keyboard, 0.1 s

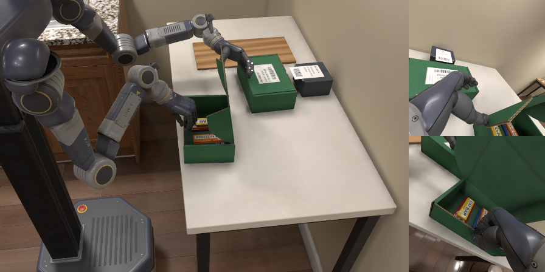R -66 907 968, 1 100 0, 100 -1 5, 0, tips 14 40 123, 17 52 124, 4 52 124, -12 52 122, -29 52 109. L 110 833 1148, 4 42 -91, -100 0 -5, 79, tips 15 -1 125, 21 -92 125, 4 -98 125, -13 -98 122, -28 -98 105. Base. Camera 973, 0 71 71, 100 0 0

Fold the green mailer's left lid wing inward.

L> a6 r1 s5 x6 thumb 0 -3 0 index 0 2 0 middle 0 2 0 ring 0 2 0 little 0 2 1
